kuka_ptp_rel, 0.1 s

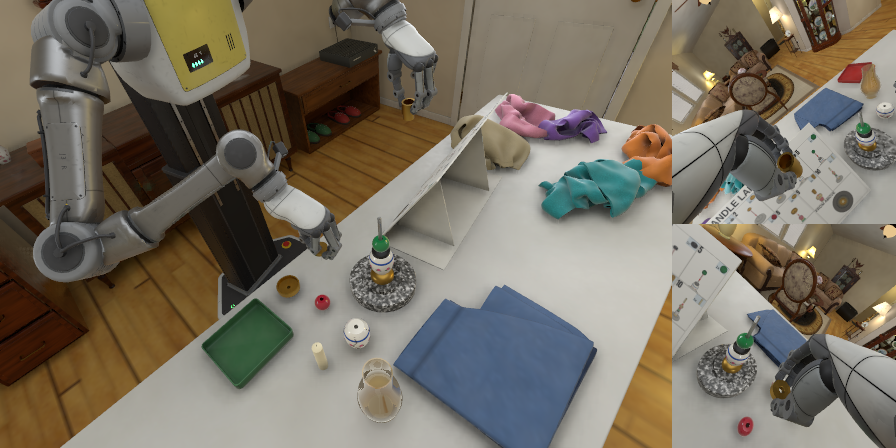R joints 17 44 -40 131 14 -86 58, 531 -228 984, 1 1 -100, 100 0 1, 24, tips 15 29 134, 26 69 135, 7 70 135, -11 47 60. L joints 68 53 -68 130 45 -80 76, 585 83 1145, 0 0 -100, -96 30 0, 20, tips 16 -33 133, 25 -71 135, 7 -68 135, -11 -47 60. Torso joints 864. Camera 848 -564 1492, -44 56 -70, 85 51 -12

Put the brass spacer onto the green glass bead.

R: PTP_REL {A1 3.15, A2 -1.99, A3 -0.48, A4 -1.44, A5 0.77, A6 -2.05, A7 0.21}
R: GRIP(9.8)
L: PTP_REL {A1 0.01, A2 -0.01, A3 0.00, A4 0.06, A5 -0.02, A6 -0.06, A7 0.05}
L: GRIP(5.6)
